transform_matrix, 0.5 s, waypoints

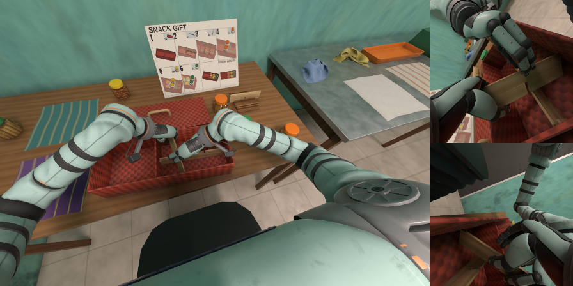R 361 9 100, 30 38 -88, -33 90 28, 26, tips 13 20 105, 18 59 105, 3 59 105. L 438 37 91, 22 7 -97, -14 99 4, 0, tips 13 -34 104, 17 -43 105, 4 -42 105. Base. Head -17 52. Camera 134 -22 543, 48 -18 -86, -29 -96 4
right matrix: -0.895 -0.332 0.296 0.361 -0.209 0.901 0.380 0.009 -0.393 0.278 -0.876 0.100; gripper: 0.026; thumb: 0.013 0.020 0.105; index: 0.018 0.059 0.105; middle: 0.003 0.059 0.105
left matrix: -0.966 -0.140 0.220 0.438 -0.127 0.989 0.069 0.037 -0.227 0.038 -0.973 0.091; gripper: 0.000; thumb: 0.013 -0.034 0.104; index: 0.017 -0.043 0.105; middle: 0.004 -0.042 0.105
base: 0.000 0.000 0.000
head: -0.300 0.902

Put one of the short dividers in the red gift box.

right matrix: -0.888 -0.327 0.324 0.371 -0.204 0.911 0.359 0.017 -0.413 0.253 -0.875 0.087; index: 0.018 0.059 0.106; middle: 0.003 0.058 0.105
left matrix: -0.965 -0.140 0.220 0.438 -0.127 0.989 0.069 0.037 -0.227 0.039 -0.973 0.091; thumb: 0.013 -0.035 0.104; index: 0.018 -0.041 0.104
base: 0.000 -0.001 0.000
